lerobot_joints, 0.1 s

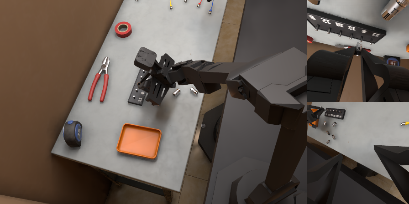R joints 54 3 116 10 26 -164, 313 -92 144, 27 51 -81, 56 -77 -30, 66. L joints 46 16 126 -92 31 125, 437 234 57, 74 -2 -67, 2 100 -1, 11. Camera 235 586 735, 19 -40 -89, -95 -29 -8
{"right_j1.pos": 54.2, "right_j2.pos": 3.1, "right_j3.pos": 116.2, "right_j4.pos": 10.3, "right_j5.pos": 25.7, "right_j6.pos": -164.4, "right_grip.pos": 100, "left_j1.pos": 45.8, "left_j2.pos": 16.2, "left_j3.pos": 126.3, "left_j4.pos": -91.8, "left_j5.pos": 31.3, "left_j6.pos": 125.5, "left_grip.pos": 17}

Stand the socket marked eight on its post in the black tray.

{"right_j1.pos": 54.2, "right_j2.pos": 3.1, "right_j3.pos": 116.2, "right_j4.pos": 10.3, "right_j5.pos": 25.7, "right_j6.pos": -164.4, "right_grip.pos": 100, "left_j1.pos": 45.6, "left_j2.pos": 16.4, "left_j3.pos": 126.3, "left_j4.pos": -92.3, "left_j5.pos": 31.3, "left_j6.pos": 126.0, "left_grip.pos": 11}
